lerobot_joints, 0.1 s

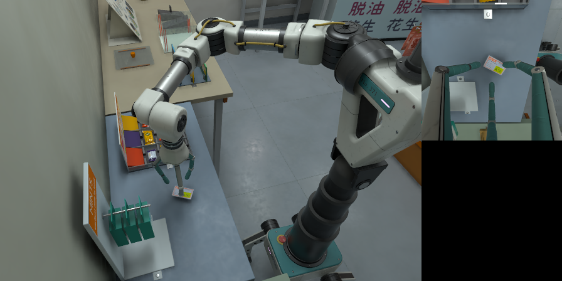R joints 81 41 -91 92 -98 83 80, 526 -132 76, 0 1 -100, -88 47 0, 61, tips 0 -37 199, 32 19 200, -32 19 200. Torso joints 400. Camera 560 419 886, -17 -65 -74, -97 24 1
{"j1.pos": 81.4, "j2.pos": 40.6, "j3.pos": -91.1, "j4.pos": 92.1, "j5.pos": -97.6, "j6.pos": 82.8, "j7.pos": 80.1, "grip.pos": 35, "thumb_x.pos": 0.0, "thumb_y.pos": -37.0, "thumb_z.pos": 199.3, "index_x.pos": 31.7, "index_y.pos": 18.6, "index_z.pos": 199.6, "middle_x.pos": -31.8, "middle_y.pos": 18.7, "middle_z.pos": 199.6, "t1.pos": 400.4}

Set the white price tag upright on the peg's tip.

{"j1.pos": 79.9, "j2.pos": 40.8, "j3.pos": -91.6, "j4.pos": 91.8, "j5.pos": -98.7, "j6.pos": 81.3, "j7.pos": 78.7, "grip.pos": 35, "thumb_x.pos": 0.0, "thumb_y.pos": -37.2, "thumb_z.pos": 199.3, "index_x.pos": 32.0, "index_y.pos": 18.9, "index_z.pos": 199.6, "middle_x.pos": -32.5, "middle_y.pos": 18.4, "middle_z.pos": 199.5, "t1.pos": 400.5}
